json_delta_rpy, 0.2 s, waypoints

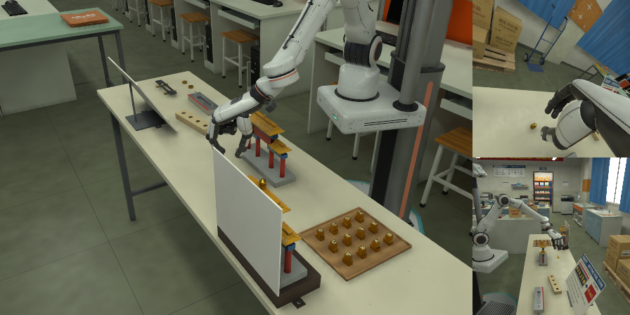R 622 353 111, 5 -3 -100, 95 -32 5, 31, tips 22 40 177, 33 92 178, 9 92 178, -14 57 94, -30 55 85. Base. Camera 788 1483 781, -14 -84 -52, -98 18 -2

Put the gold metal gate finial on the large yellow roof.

{"arm": {"position": {"x": 9.0, "y": 4.0, "z": -34.3}, "rotation": {"roll": 0.1, "pitch": -0.9, "yaw": -2.5}, "thumb": {"thumb_x": -0.1, "thumb_y": 0.1, "thumb_z": 0.0}, "middle": {"middle_x": 0.0, "middle_y": 0.2, "middle_z": 0.7}, "ring": {"ring_x": 0.0, "ring_y": -0.5, "ring_z": -0.4}, "little": {"little_x": 0.8, "little_y": 0.1, "little_z": -0.4}}, "base": {"forward": 0.1, "left": -0.2, "turn_left": 0.0}}
